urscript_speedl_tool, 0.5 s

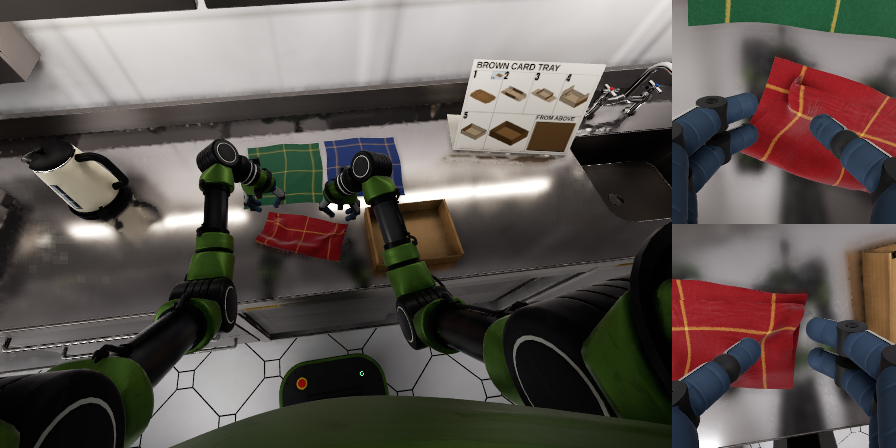R 13 777 462, 0 100 3, 100 0 -2, 30, tips 0 -24 145, 12 23 146, -12 23 146. L -209 778 495, 0 100 3, 99 0 11, 35, tips 0 27 146, 12 -25 146, -12 -25 147. Base. Camera 873, 0 88 48, 100 0 0

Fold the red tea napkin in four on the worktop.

speedl(in_tool([0.002, -0.001, -0.005, 0.00, 0.00, 0.00]), a=5) # right
rq_move(194) # right
set_thumb([0.000, 0.000, 0.000]) # right
set_index([0.000, 0.000, 0.000]) # right
set_middle([0.000, 0.000, 0.000]) # right
speedl(in_tool([0.000, 0.000, -0.006, 0.00, 0.00, 0.00]), a=5) # left
rq_move(185) # left
set_thumb([0.000, 0.000, 0.000]) # left
set_index([0.000, 0.000, 0.000]) # left
set_middle([0.000, 0.000, 0.000]) # left
set_base([0.000, 0.000, 0.000])
